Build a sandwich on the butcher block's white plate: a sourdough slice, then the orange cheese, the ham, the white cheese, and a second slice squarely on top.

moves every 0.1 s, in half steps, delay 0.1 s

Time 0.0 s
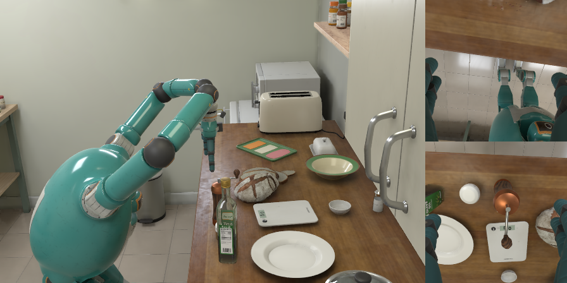C522 R493678655500600500493500600126t500425646i512574647m488574647e457646596 L487695739500600500509500400126t500575645i512426647m488426647e439654792

hold
R497492500e517514500 L499492499e510510504
R496474501e538528501 L497474500e524520507
R497458500500500497500e535512507 L497458500500500497500e531516505
R499450499e511480506 L500450500e528506500
R497452500e494460506 L499452499e524500493
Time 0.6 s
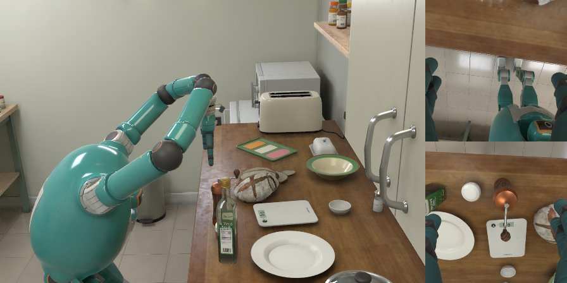C522 R492671655501600500493500600126t500425646i512574647m488574647e462649596 L487687739501600501509500400126t500575645i512426647m488426647e443656793

R501464501e493462504 L500464500e520502491
R507488501500500503500e497478503 L504488501500500503500e514504494
R508504500e503496500 L506504500e508506497
R506510500e504508499 L503510500500500503500
hold
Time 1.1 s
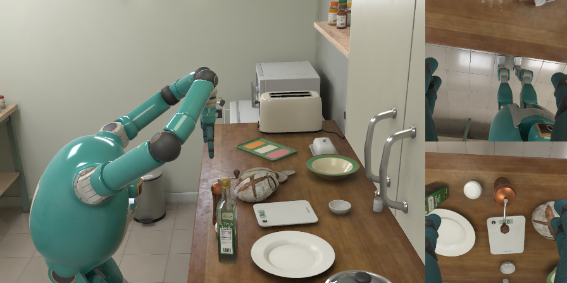C522 R493666655500600500493500600126t500425646i512574647m488574647e462642597 L487682739500600500509501400126t500575645i512426647m488426647e447657791

hold
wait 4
L500498500
hold
hold
hold
